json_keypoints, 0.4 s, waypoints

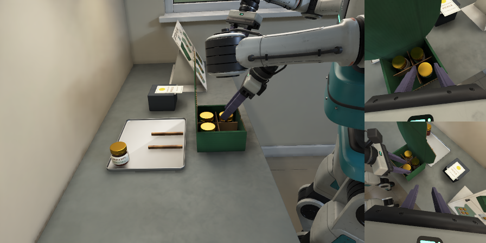R 477 -177 220, 21 45 -87, 90 -43 0, 45. L 426 4 77, 54 5 -84, 9 -100 0, 60. Base. Camera 200 795 523, 39 -77 -51, -90 -43 -5
{"right": {"points": [451.7, -231.2, 323.7, 448.1, -163.4, 219.7, 506.7, -190.9, 219.8]}, "left": {"points": [360.7, -1.8, 177.0, 429.7, -35.4, 76.4, 422.5, 44.3, 76.7]}, "base": [0.0, 0.0, 0.000]}

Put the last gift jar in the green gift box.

{"right": {"points": [451.6, -231.2, 323.8, 448.0, -163.4, 219.8, 506.6, -190.9, 219.9]}, "left": {"points": [353.8, 33.6, 235.2, 422.5, 0.3, 134.4, 414.3, 79.9, 134.2]}, "base": [-0.1, 0.0, 0.000]}
